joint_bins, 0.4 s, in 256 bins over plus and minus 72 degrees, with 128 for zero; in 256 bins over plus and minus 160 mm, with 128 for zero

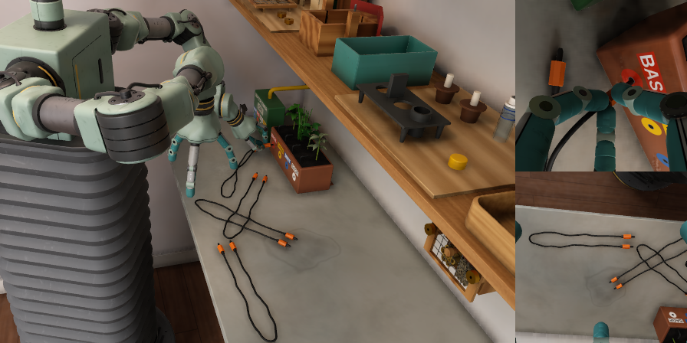R joints 107 35 -96 124 -109 103 146, 386 -122 1150, 0 0 -100, 0 100 0, 142, tips 0 -82 147, 71 41 147, -71 41 147. L joints 69 68 -121 99 23 -54 -49, 472 527 850, 56 33 -76, 65 38 65, 8, tips 0 19 146, 4 1 141, -13 -1 145. Torso joints 490. Base. Camera 582 -1016 1765, -6 83 -56, 99 12 7

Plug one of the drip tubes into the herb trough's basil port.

128 128 128 128 128 128 128 255 128 128 128 128 128 128 128 128 128 128 128 128 128 128 128 128 13 128 128 128 128 128 128 128 128 128 128 128 128 128
